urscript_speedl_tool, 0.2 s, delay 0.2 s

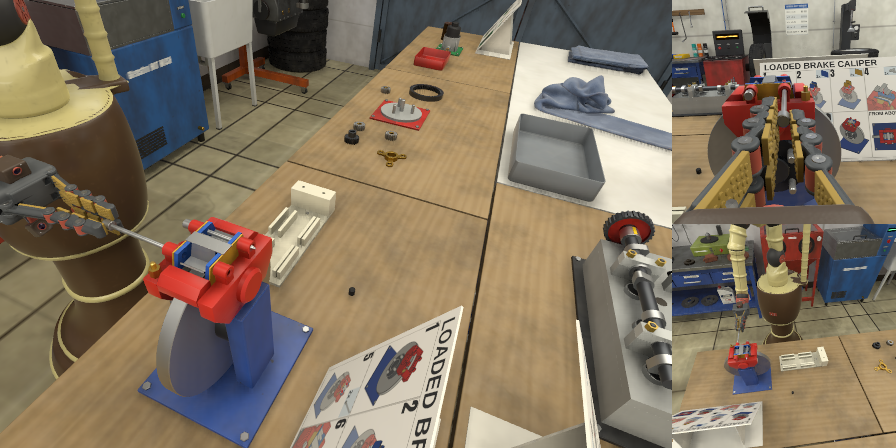R -289 341 378, 92 0 -39, -39 1 -92, 10. Base. Camera 605, 4 65 76, 100 -7 0

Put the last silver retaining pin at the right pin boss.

speedl(in_tool([-0.004, 0.005, 0.080, 0.00, 0.00, 0.00]), a=5)
rq_move(255)
set_base([0.000, 0.000, 0.00])
